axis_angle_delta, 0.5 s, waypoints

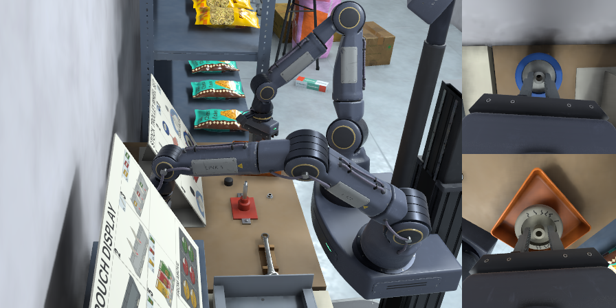R 303 -313 46, 0 0 -100, 62 -79 0, 35. L 698 82 74, 33 -6 -94, -20 -98 0, 22. Camera 742 1247 1025, -19 -83 -52, -98 19 6

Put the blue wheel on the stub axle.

right position: 0.0 0.0 0.0
left position: -5.0 -1.1 8.3; rotation: -0.02 -0.03 -1.00 7.9; gripper: 0.0
